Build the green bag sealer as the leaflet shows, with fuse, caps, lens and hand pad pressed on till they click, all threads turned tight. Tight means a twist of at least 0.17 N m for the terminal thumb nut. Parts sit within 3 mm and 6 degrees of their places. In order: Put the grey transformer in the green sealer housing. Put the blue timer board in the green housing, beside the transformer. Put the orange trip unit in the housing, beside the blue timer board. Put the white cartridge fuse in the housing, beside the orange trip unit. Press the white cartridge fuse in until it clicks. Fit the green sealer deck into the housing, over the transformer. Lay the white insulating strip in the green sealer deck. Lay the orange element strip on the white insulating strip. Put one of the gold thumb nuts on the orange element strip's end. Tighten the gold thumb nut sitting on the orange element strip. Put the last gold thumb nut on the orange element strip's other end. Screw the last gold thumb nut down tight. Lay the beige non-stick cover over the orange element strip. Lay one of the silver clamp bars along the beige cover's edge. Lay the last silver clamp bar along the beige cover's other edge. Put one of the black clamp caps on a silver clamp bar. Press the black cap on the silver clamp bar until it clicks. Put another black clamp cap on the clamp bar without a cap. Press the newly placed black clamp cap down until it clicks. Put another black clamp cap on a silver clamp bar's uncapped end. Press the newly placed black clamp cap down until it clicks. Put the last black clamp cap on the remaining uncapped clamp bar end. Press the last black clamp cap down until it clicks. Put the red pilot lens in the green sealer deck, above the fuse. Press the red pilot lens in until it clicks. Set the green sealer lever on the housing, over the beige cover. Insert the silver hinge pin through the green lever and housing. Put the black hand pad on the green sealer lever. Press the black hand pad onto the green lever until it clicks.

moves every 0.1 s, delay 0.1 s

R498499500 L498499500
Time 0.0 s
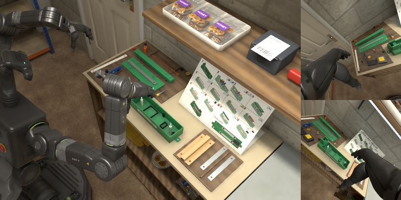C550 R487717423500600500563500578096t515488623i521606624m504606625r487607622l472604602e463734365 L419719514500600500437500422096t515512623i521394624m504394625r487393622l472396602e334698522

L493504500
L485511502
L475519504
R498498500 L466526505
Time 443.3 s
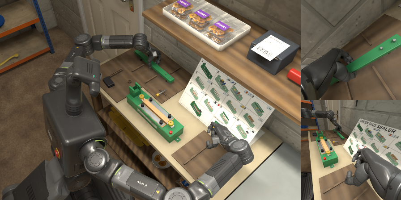C550 R562764412453585523516482597020t516522606i517572608m506543574r490540566l478539559e523735328 L505792554491599493424489435025t515476624i524435626m507435625r490460562l479460556e411748547

Lr500500497l500500498
L499494500
L499486500r500499497l500499498
L500479499
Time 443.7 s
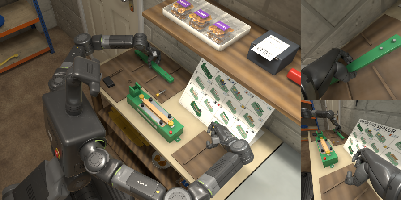C550 R562764412453585523516482597020t516522606i517572608m506543574r490540566l478539559e523735328 L505791554491599493424489435025t515475624i524435626m507435625r490460559l479460553e411748547

L500479499
L499484499t503471490r500499499l500499499
hold
hold
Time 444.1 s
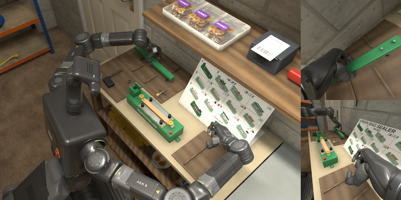C550 R562764412453585524516482597020t516522606i517572608m506543574r490540566l478539559e523735328 L505785554491599493424489435025t515475624i524435626m507435625r490459557l478459552e412746547

L499498500r499499499l500500499
hold
L499497499499501500500
L499493495499506500500
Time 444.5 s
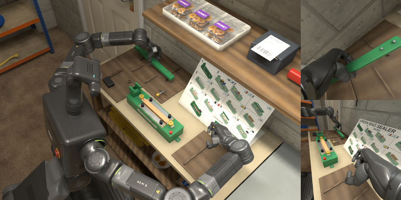C550 R562764412453585523517482597020t516522606i517572608m506543574r490540566l478539559e523735328 L505784554491599493424489435025t515475624i524435626m507434625r490458556l478458551e412746547

L500488489499513499500
L500481481498522499500
L499477474497529499500e497493500
L499474471497533499500e498492500
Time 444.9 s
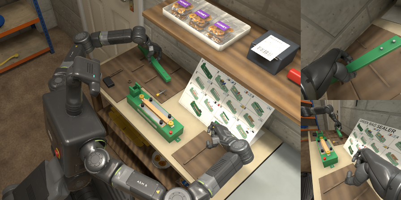C550 R562764412453585523516482597020t516522606i517572608m506543574r490540566l478539559e523735328 L505779549490599493412488454025t515475624i524435626m507434625r490458556l478458551e411745547

L499473470497534498500
L500474471497534498500
L500473471497534498500
L500475470497534499500
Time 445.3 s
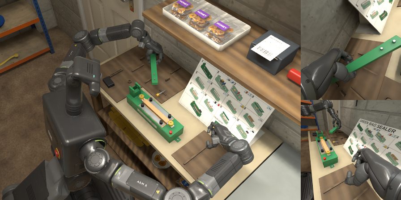C550 R562764412453585523516482597020t516522606i517572608m506543574r490540566l478539559e523735328 L505769537489599494401489500025t515475624i524435626m507434625r490458556l478458551e411743547

L499476469497534499500
L499479468497534499500
L499481468497534499500e522496493
L499485467497534499500e526496491
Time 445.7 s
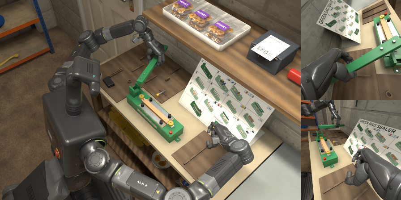C550 R562764412453585523516482597020t516522606i517572608m506543574r490540566l478539559e523735328 L505762526488599495409491541025t515475624i524435626m507434625r490458556l478458551e418742546

L499488466497534499500e527498490
L499493463497535499500e529501488
L500496463497534499500e531502486
L500497462496534499500e532502484
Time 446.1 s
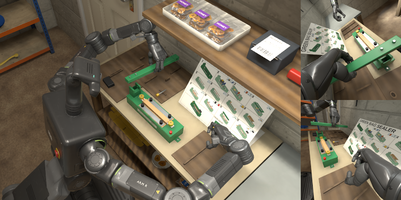C550 R562764412453585523516482597020t516522606i517572608m506543574r490540566l478539559e523735328 L505757510488599498443495582025t515475624i524435626m507434625r490458556l478458551e429741542

L499499462496534499500e531502483
L499501462497534499500
L499501462497534498500t504471490r500499500
L499502462497534498500
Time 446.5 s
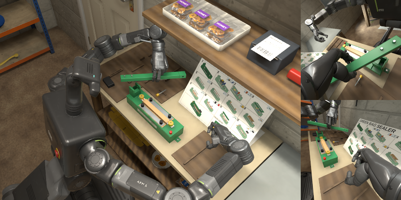C550 R562765412453585523516482597020t516522606i517572608m506543574r490540566l478539559e523735328 L505757497489599498482500598025t515475624i524435626m507434625r490458556l478458551e441741535

L498503462497534499500e529493476
L498504463498533499500e525483476
L498503463497533499500e526484473
L499503462497534499500e526485469
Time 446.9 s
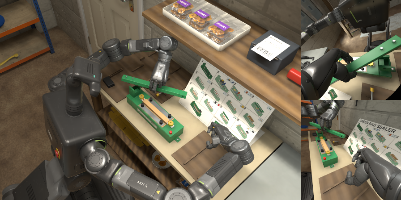C550 R562764412453585524516482597020t516522606i517572608m506543574r490540566l478539559e523735328 L505760480490600500534504594025t516475624i524435626m507434625r490457556l478458551e453739526

L499505464497533499500e525483468
L499505470498527499500e519482472
L498506478498520499500e513488479
L498509488499512499500e507498488
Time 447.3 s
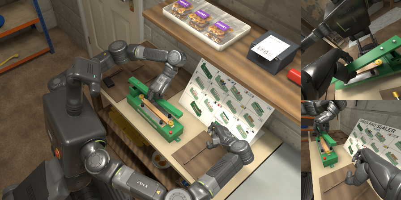C550 R562765411453585524516482597020t516522606i517572608m506543574r490540566l478539559e523735328 L506762466491600500570506572025t516475624i524435626m507434625r490457556l478458551e462733514

L498511496e504503495
L499508500
L499503501
hold
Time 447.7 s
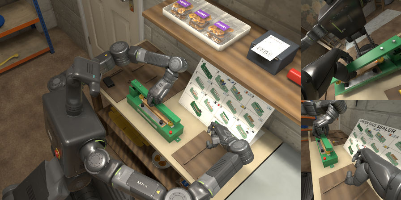C550 R562764412453585523516482597020t516522606i517572608m506543574r490540566l478539559e523735328 L505766464492600500575506566025t516475624i524435626m507434625r490457556l478458551e464733512

hold
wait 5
L498491500
L498484500500499500500
L498481500500492500500
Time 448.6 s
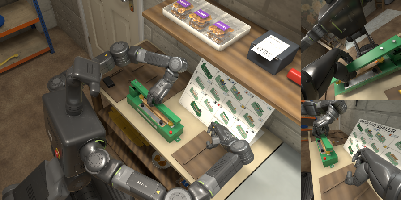C550 R562765412453585524516482597020t516522606i517572608m506543574r490540566l478539559e523735328 L506766464492600500575506566025t516475624i524435626m507434625r490457556l478458551e464733512

L498484501500483500500
L498489502500474500500e483495520
L498494502500469500500e478496525
L498497502500467499500e475496527
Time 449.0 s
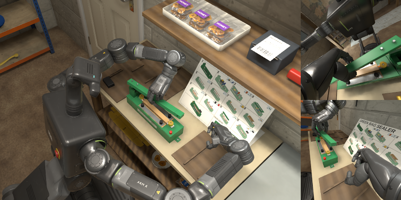C550 R562764411453585524517482597020t516522606i517572608m506543574r490540566l478539559e523735328 L505760464492600498559506580025t516475624i524435626m507434625r490457556l478458551e460730516

L498497502500467499500
L498498502500466500500
L498499502500466500500e472496523
L497499501499466500500
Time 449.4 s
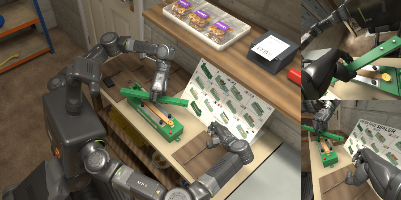C550 R562764412453585524516482597020t516522606i517572608m506543574r490540566l478539559e523735328 L505760464494600496523506597025t516475624i524435626m507434625r490457556l478458551e450729526

L497499501499466499500
L497500501500466499500e472487515
L498499501500467500500
L498499501500466500500
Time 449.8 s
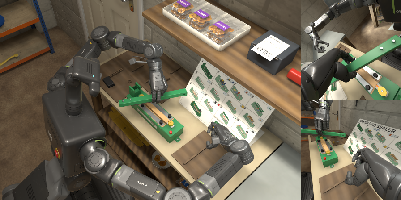C550 R562764412453585524517482597020t516522606i517572608m506543574r490540566l478539559e523735328 L505760465497600493476506597025t516475624i524435626m507434625r490457556l478458551e438726534

R499498500 L498499501500466500500e476477504
L497498501500467499500
L497498501499467499500
L498499501499466500500e484466491
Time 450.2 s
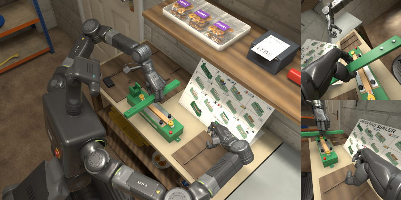C550 R562765412453585524516482597020t516522606i517572608m506543574r490540566l478539559e523735328 L505761465501600493430505571025t516475624i524435626m507434625r490457556l478458551e428716536

L498500501500465500500
L498499500500466500500
L498499501500466500500
L498499501500466500500e504470476
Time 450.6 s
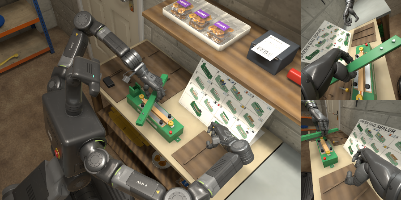C550 R562764411453585524516482597020t516522606i517572608m506543574r490540566l478539559e523735328 L504762465504600494405506532025t516475624i524435626m507434625r490457556l478458551e423702531

L498499501500466500500
L498499501499466500500e511474471
L498500501499465500500
L498500501500465499500
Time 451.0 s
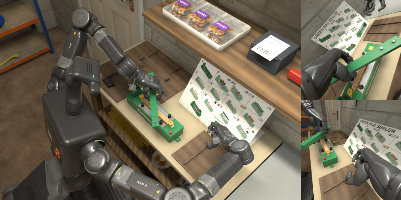C550 R562764412453585524516482597020t516522606i517572608m506543574r490540566l478539559e523735329 L504762466506600496401506486025t516475624i524435626m507434625r490457556l478458551e426691521

L498501500500467499500
L499502500500470500500e522495475
L498504500500476500500
L498507501500486500500
